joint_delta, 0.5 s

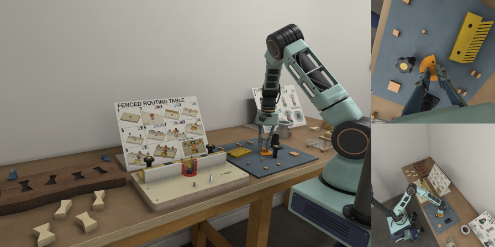R joints -15 40 -46 105 37 51 0, 487 -161 31, 0 -1 -100, 75 66 0, 19. Torso joints 285. Base. Camera -291 760 474, 82 -50 -28, -51 -86 2

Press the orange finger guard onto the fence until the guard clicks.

R444415441470421596577481 B500500500
